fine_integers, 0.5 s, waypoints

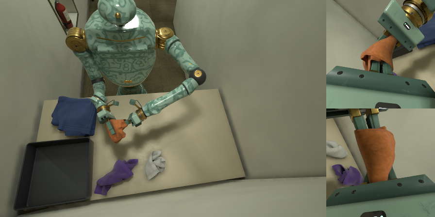R 544 -76 332, 92 38 -9, 19 -23 96, 25. L 517 -49 342, 34 -90 -28, -58 4 -81, 6. Base. Camera 807 67 1186, -40 14 -90, 13 99 10
54352,-7622,33208,13202,14597,16191,2459,51712,-4926,34159,10746,-21750,18052,577,0,0,0

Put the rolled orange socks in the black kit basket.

54319,-7491,33013,13127,14646,16235,2011,51797,-5137,34420,10725,-21646,18178,450,10,-2,0
